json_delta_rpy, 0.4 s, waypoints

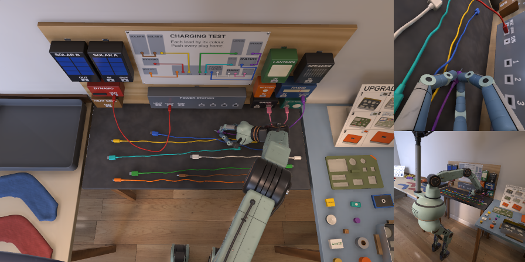R 594 -41 780, 20 79 -58, 92 5 39, 4, tips 0 -13 146, 5 2 143, -8 9 146. Base. Camera 172 38 1877, 35 3 -94, 10 -100 1

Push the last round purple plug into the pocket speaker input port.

{"arm": {"position": {"x": 2.6, "y": 0.1, "z": 2.3}, "rotation": {"roll": 0.0, "pitch": -0.1, "yaw": -0.3}, "grip": 0.08, "thumb": {"thumb_x": 0.0, "thumb_y": -4.6, "thumb_z": 0.3}, "index": {"index_x": 3.9, "index_y": 2.5, "index_z": 0.1}, "middle": {"middle_x": -4.1, "middle_y": 2.0, "middle_z": 0.3}}, "base": {"forward": 0.1, "left": -0.3, "turn_left": 0.0}}
